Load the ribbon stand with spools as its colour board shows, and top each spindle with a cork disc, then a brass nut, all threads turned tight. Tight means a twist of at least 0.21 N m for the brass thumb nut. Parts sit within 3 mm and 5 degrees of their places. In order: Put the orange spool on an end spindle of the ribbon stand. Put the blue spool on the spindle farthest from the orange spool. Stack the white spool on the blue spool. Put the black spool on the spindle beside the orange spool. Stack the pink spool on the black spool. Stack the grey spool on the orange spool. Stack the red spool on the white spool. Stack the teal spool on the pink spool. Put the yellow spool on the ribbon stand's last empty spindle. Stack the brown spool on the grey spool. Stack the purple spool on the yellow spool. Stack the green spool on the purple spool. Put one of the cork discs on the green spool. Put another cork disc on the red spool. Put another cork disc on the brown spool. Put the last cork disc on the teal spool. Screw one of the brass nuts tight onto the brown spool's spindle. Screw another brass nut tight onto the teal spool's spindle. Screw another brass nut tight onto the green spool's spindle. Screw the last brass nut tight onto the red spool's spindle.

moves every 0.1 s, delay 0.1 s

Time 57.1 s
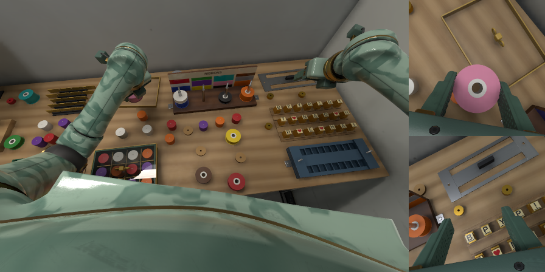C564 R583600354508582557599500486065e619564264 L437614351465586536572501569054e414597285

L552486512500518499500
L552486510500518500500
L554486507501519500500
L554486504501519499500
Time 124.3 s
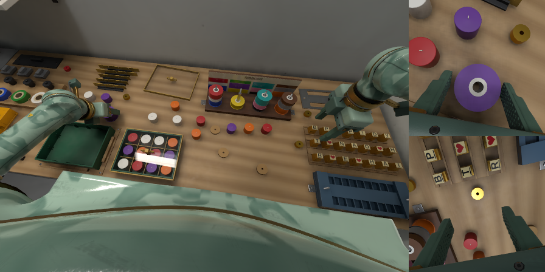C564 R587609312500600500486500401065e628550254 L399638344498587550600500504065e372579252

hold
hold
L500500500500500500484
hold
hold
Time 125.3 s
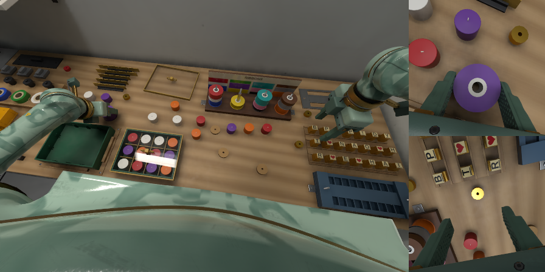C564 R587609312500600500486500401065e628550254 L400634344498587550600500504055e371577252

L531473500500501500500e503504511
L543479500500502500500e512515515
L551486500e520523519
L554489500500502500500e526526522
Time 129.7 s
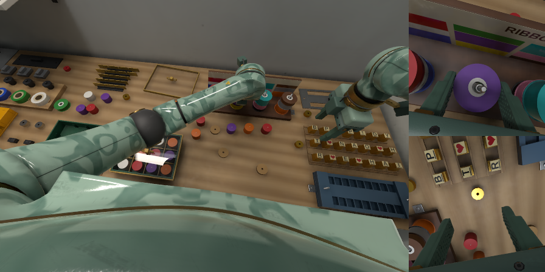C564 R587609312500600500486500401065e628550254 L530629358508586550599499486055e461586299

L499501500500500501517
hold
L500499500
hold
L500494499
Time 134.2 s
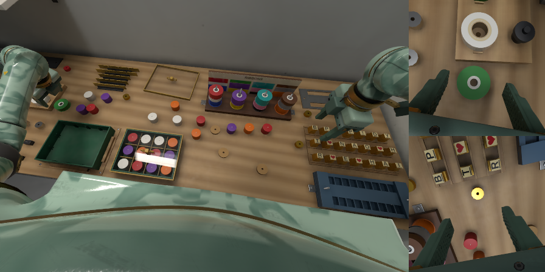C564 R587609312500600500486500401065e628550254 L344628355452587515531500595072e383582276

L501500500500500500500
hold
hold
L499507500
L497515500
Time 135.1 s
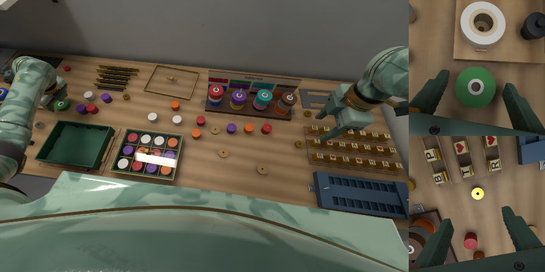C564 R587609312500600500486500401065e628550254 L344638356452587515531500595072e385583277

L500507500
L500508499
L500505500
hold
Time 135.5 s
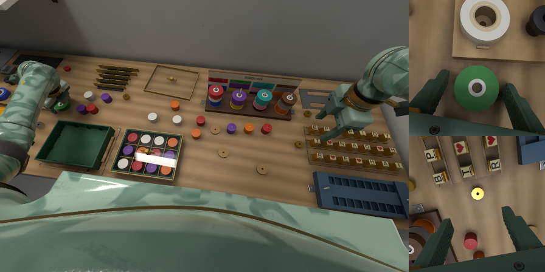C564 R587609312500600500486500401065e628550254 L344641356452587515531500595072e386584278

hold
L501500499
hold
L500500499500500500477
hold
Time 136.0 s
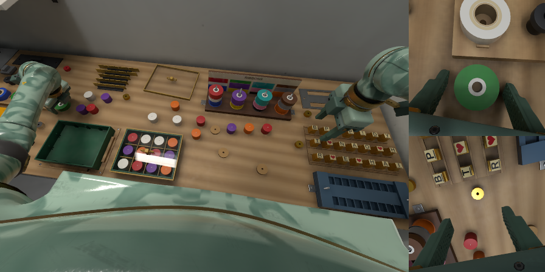C564 R587609312500600500486500401065e628550254 L344641356452587515531500595072e386584278

L500499500
hold
L500498500
L500490500500500500492
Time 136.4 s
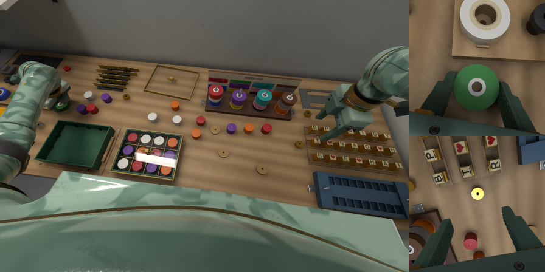C564 R587609312500600500486500401065e628550254 L344641356452587515531500595055e386584278

L501480499
L507468499
L515461499500501500500
L530470498500504500500e503507493
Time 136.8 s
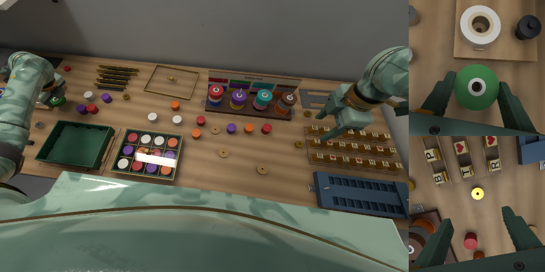C564 R587609312500600500486500401065e629550254 L347628356452586516532500595055e383583276

L544483497500507500500e510515492
L551491497499509500500
L554494497499509500500
L555496497500510500500
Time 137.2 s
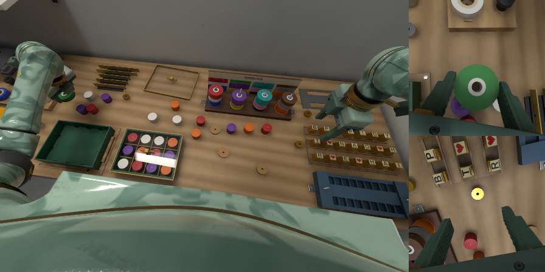C564 R587609312500600500486500401065e628550254 L365623355454586521541500591055e387588273

L555496497500511499500
L554496497499512499500
L554495498499512500500
L555495498500513500500
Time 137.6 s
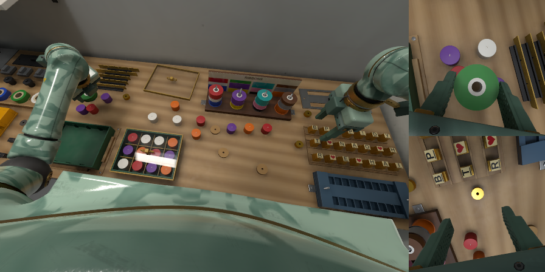C564 R587609312500600500486500401065e628550254 L388621354458586528556500583055e393594272

L556495497500514499500e522513502
L555495497500514499500e524512504
L554495498500514500500e523510505
L554495498500514500500
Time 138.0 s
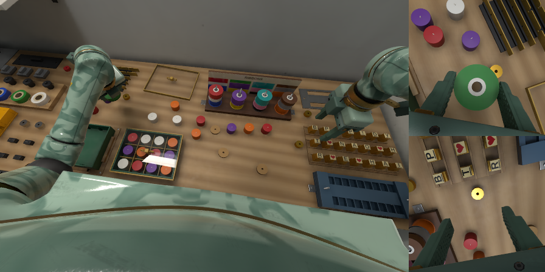C564 R587609312500600500486500401065e628550254 L415619353466586537573500568055e405600273

L554495497500514500500
L554495497500515500500
L554495497500515500500
L554495497500515499500
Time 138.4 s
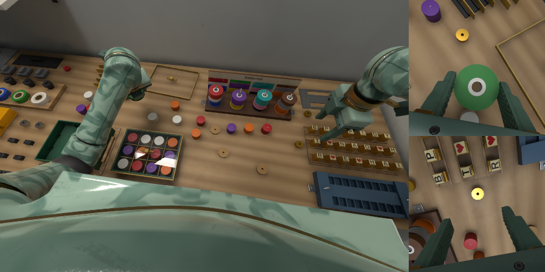C564 R587609312500600500486500401065e628550254 L436617352473586543585501553055e412602276

L554495497500514499500
L554495496500514500500
L554494496500514500500
L554494496500514499500
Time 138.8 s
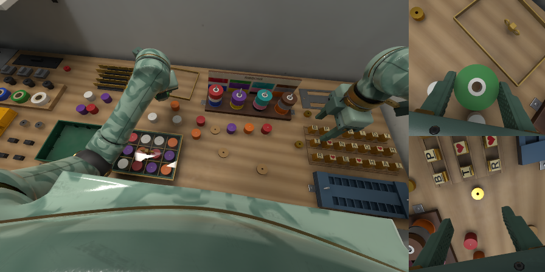C564 R587609312500600500486500401065e628550254 L459615350482586547594501534055e423603280

L554495496500514499500
L554495496500514500500
L554494496500513500500
L553494496500512499500
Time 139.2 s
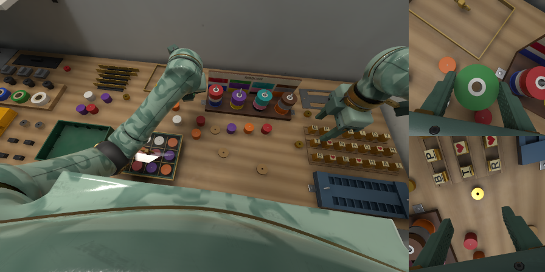C564 R587609312500600500486500401065e628550254 L486612349494587550599501511055e438601286

L553495496500511499500
L553495496500510499500
L553495496500510499500
L552495496500509499500
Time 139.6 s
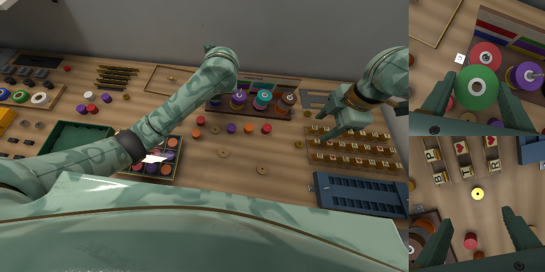C564 R587609312500600500486500401065e628550254 L510610347502587550600500495055e451595292

L549495496500508500500
L539495496500505499500
L526497497500503499500
L512499499
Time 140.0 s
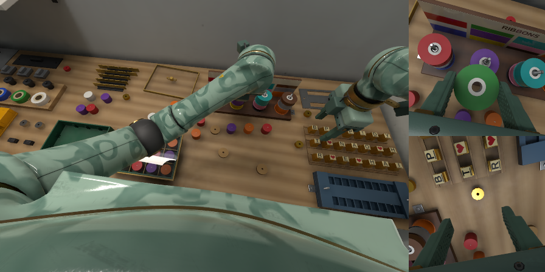C564 R586609312500600500486500401065e628550254 L527609346506587549599500487055e462589295

L503499500
hold
hold
L502502513
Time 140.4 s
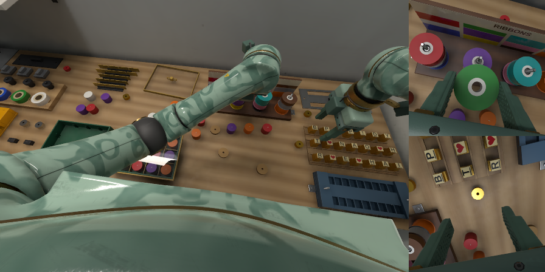C564 R587609312500600500486500401065e628550254 L528608346507587549599500487055e462589295

L504504525
L503504527
L502504522
L501508512
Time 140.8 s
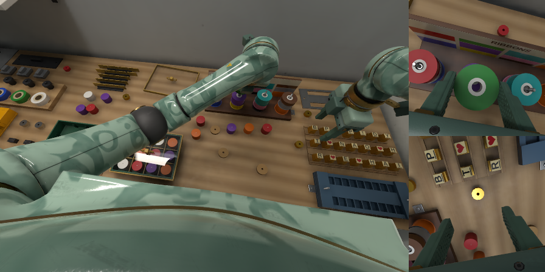C564 R587609312500600500486500401065e628550253 L529610355506587549599500487055e463584299

L501515504
L500523500
L499528500
L500522499
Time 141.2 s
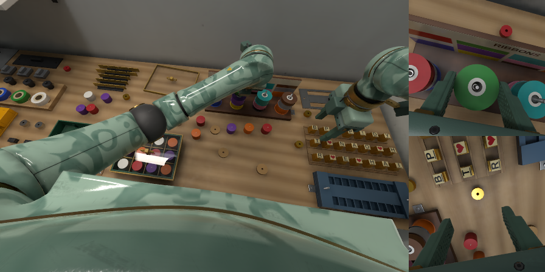C564 R587609312500600500486500401065e628550254 L530620358507587550599500487056e462584300

L499513499
hold
L499501500
hold
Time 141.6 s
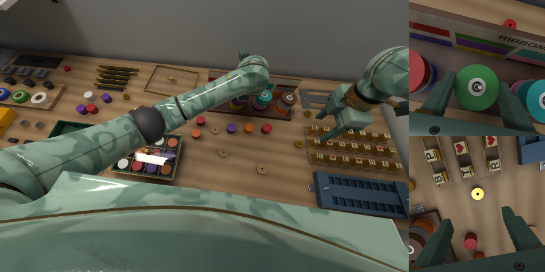C564 R587609312500600500486500401065e628550254 L530623358507586550599500486055e461584300

hold
L499501500500500500510
hold
L500499500
hold
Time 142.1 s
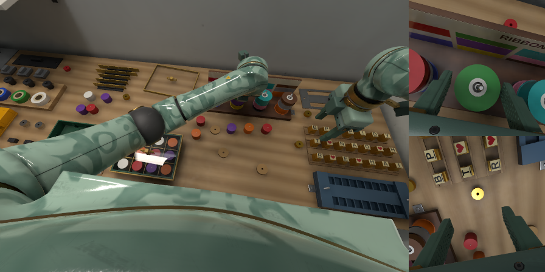C564 R587609312500600500486500401065e628550254 L530624357507586550599500486065e461585300

L500494499
L499487500
L502482493500503500500
L506481479500508500500
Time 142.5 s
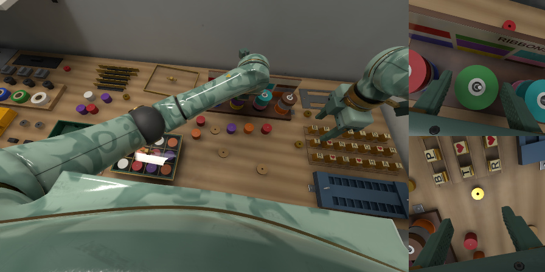C564 R587609312500600500486500401065e628550254 L530620357507586550599500486065e461584300

L509488466500515500500
L511500457500521501500
L513508454500526501500
L513511455499528500500
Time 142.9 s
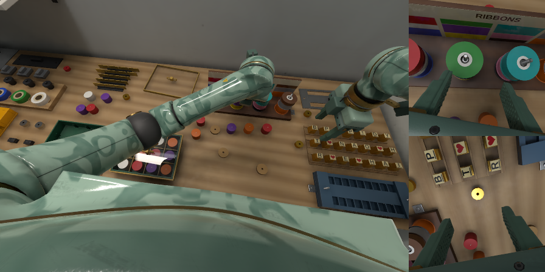C564 R587609312500600500486500401065e628550254 L534617342519586547592500462065e456590296

L512511456499529500500
L511510457499529500500
L511509458499529500500
L511509458500530500500
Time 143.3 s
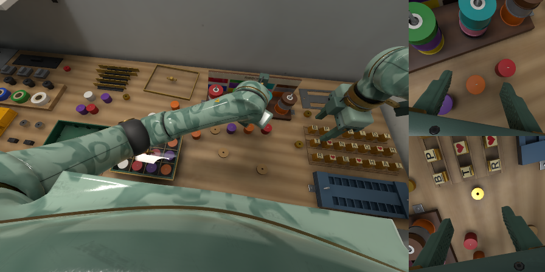C564 R587609312500600500486500401065e628550254 L539621324537587534568500427065e450592296

L511510457500530500500
L511510455499529500500e497504497
L511510453499528500500
L511510452499526500500
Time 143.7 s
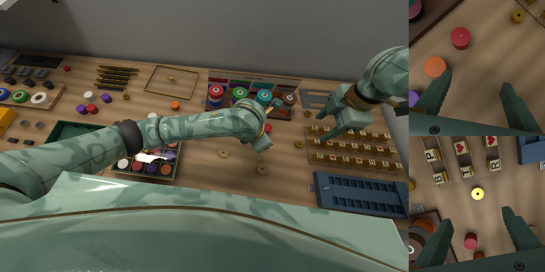C564 R587609312500600500486500401065e628550254 L544625305548587516530500405065e448593295

L509509458500520500500
L506506469500513500500
L503503482499507500500
L501501493
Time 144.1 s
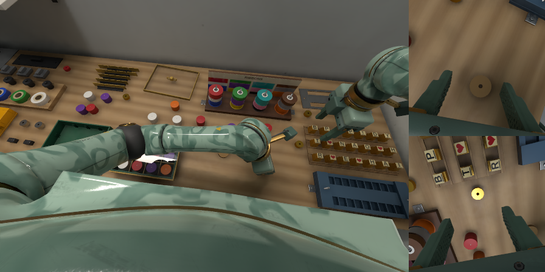C564 R587609312500600500486500401065e628550254 L548628290550587504506501400065e449594294

hold
hold
L502508499500500500488
L503516499
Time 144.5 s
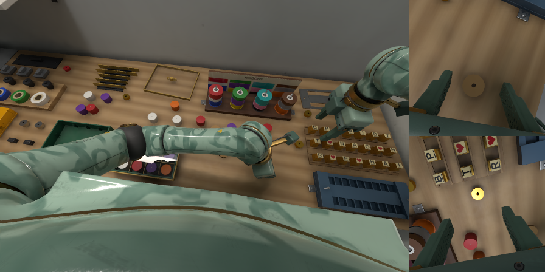C564 R587609312500600500486500401065e628550254 L548628288550587502504500400065e450594293

L502520499e499507490
L500520500
L500515500
L499509500
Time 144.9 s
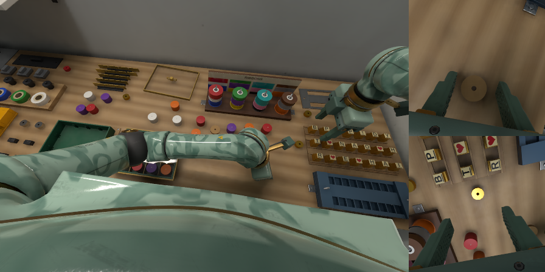C564 R587609312500600500486500401065e628550254 L549638288550587501503500400053e450597290

L500507500
L500508500
L500505499
hold
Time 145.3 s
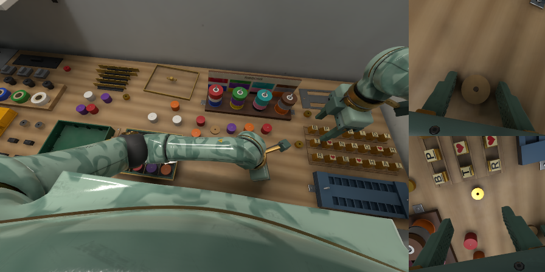C564 R587609312500600500486500401065e628550254 L549641288550587501503500400053e449597289

L499500500
hold
L500500500500500500481
hold
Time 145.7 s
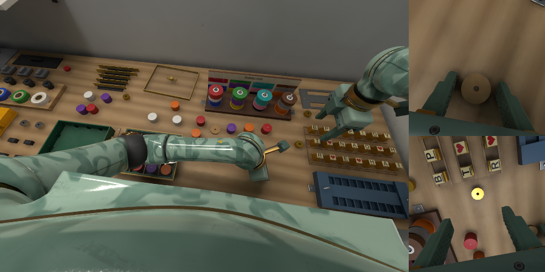C564 R587609312500600500486500401065e628550254 L549641288550587502503500400053e449598289

hold
L500499499500500500494
L500498499
L500491500
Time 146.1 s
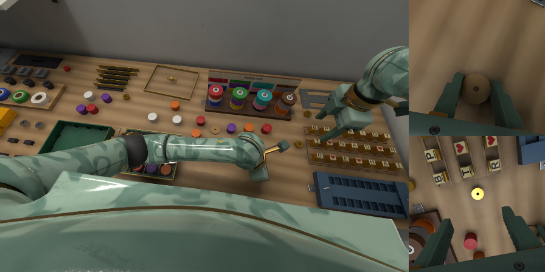C564 R587609312500600500486500401065e628550254 L549641288550587501504500400037e449597289

L499482502500499500500
L496473511500496500500
L492469523500492500500
L488473536500486500500e493493511
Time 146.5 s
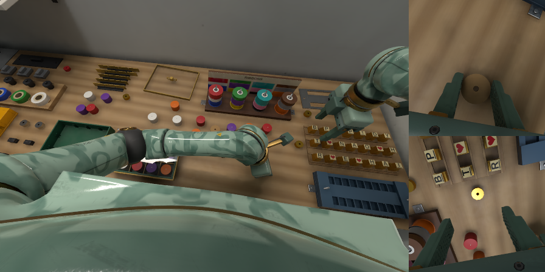C564 R587609312500600500486500401065e628550254 L547630293550587505510500400037e448594293

L485480545500481500500e492495508
L484482548501477500500e493495507
L483483549501474500500e496495507
L483483549500472500500e499495506
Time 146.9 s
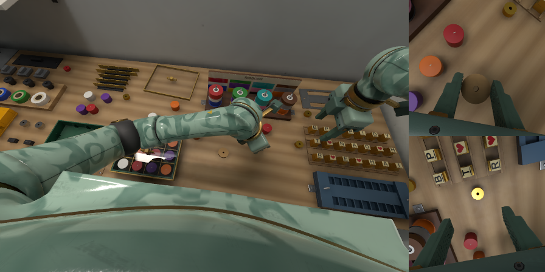C564 R587609312500600500486500401065e628550254 L540622313546587521542500409037e445592297

L483483549500471500500
L482482549501472501500
L482482548501473501500
L483483547501476500500
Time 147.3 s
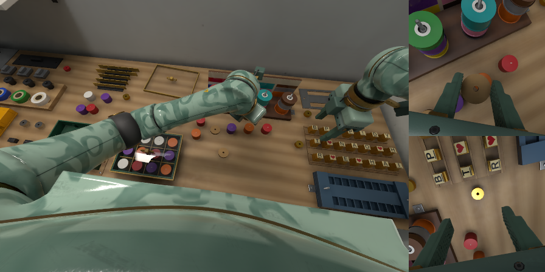C564 R587609312500600500486500401065e628550254 L533616332535587536572500431037e446590299

L484484543501480500500
L487487534500486500500e505492506
L491491522500492500500
L495496510
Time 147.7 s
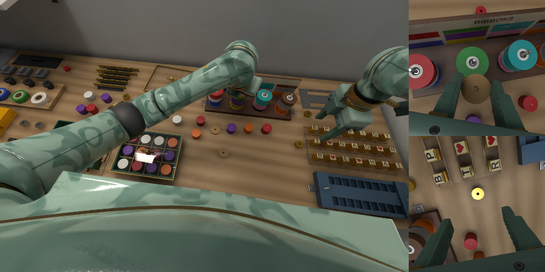C564 R587609312500600500486500401065e628550254 L527610349524587543588500452037e449585303

hold
L500499500
hold
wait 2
L505504508
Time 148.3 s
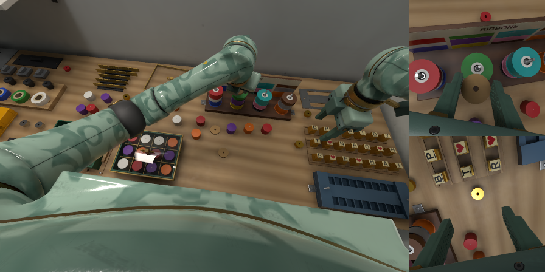C564 R587609312500600500486500401065e628550254 L526609351523587544588500453037e449584304

L509508516
L510508517
L508506513
L504503507
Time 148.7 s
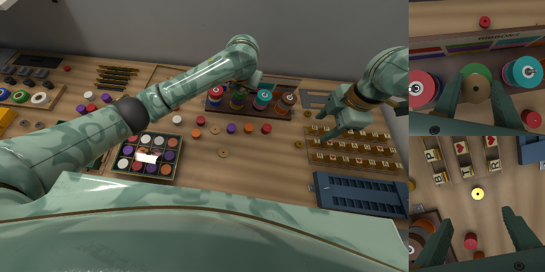C564 R586609312500600500486500401065e628550254 L530612357523587544588500453037e453581305

hold
hold
L501501499
L501503499
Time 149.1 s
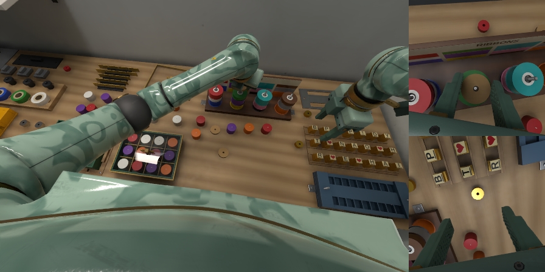C564 R587609312500600500486500401065e628550254 L531613358524587544588500453037e453581305

L500505499
L500508500
L500511500
L500512499
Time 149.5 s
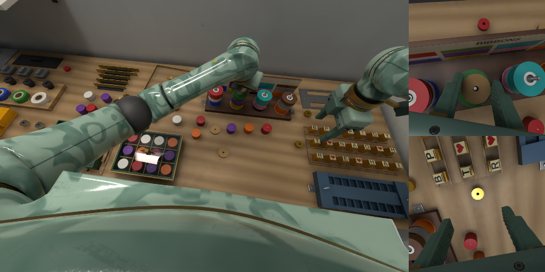C564 R587609312500600500486500401065e628550254 L531615358523587544588500453037e453581305

L500510499
L500506500
L500503500
hold
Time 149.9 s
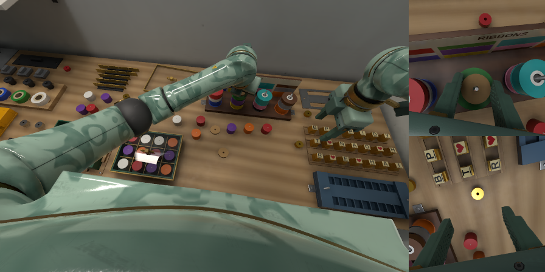C564 R587609312500600500486500401065e628550254 L531620358524587544588500453037e453583304

hold
L499501500500499500510
hold
L499501500500500500500
L499501500
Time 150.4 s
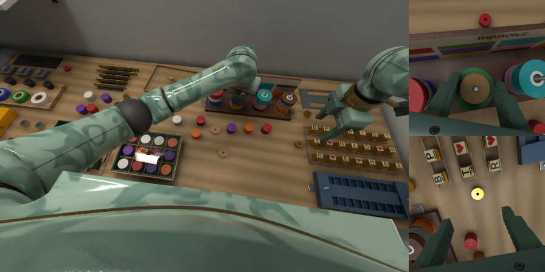C564 R586609312500600500486500401065e628550254 L531620358523587544588500453047e453583304

L499496500
L499487500
L498478492500503500500
L494473477500507500500
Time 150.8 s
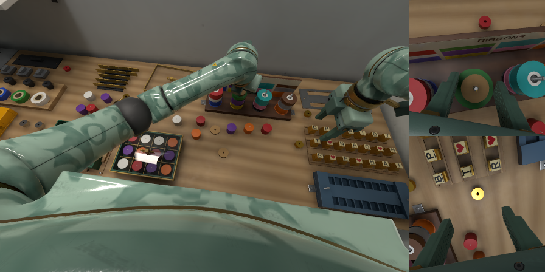C564 R587609312500600500486500401065e628550253 L531616357524587544588500453047e453582304

L489478463500513500500
L487487453500520500500
L485493448500524501500e469514492
L485495446499527501500e470511492
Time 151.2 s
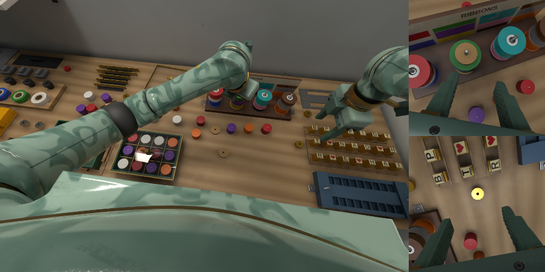C564 R587609312500600500486500401065e628550254 L526608341534586538575500434047e444585304

L485495446499527501500e471508493
L485495447499525500500
L487497454499519500500
L490498466499512501500
